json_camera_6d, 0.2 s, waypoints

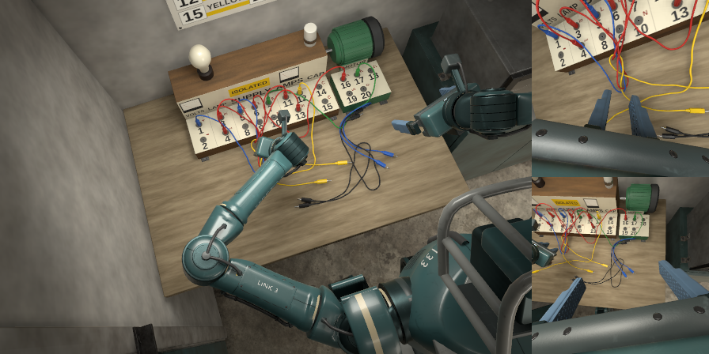R 317 -138 864, -17 -17 97, 83 -55 5, 110. L 12 -61 1129, -21 -1 98, 94 26 20, 28. Base. Camera 2051, -8 -33 -94
{"right": {"position": [0.317, -0.138, 0.864], "rotation": [-0.527, -0.815, -0.240, 0.832, -0.553, 0.050], "gripper": 0.110}, "left": {"position": [0.012, -0.061, 1.129], "rotation": [0.258, -0.965, 0.046, 0.943, 0.261, 0.205], "gripper": 0.028}, "base": [0.000, 0.000, 0.000]}

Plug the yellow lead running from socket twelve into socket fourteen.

{"right": {"position": [0.317, -0.138, 0.864], "rotation": [-0.527, -0.815, -0.240, 0.832, -0.552, 0.049], "gripper": 0.110}, "left": {"position": [-0.023, -0.023, 1.128], "rotation": [0.416, -0.847, 0.333, 0.859, 0.486, 0.164], "gripper": 0.028}, "base": [0.000, 0.000, 0.000]}
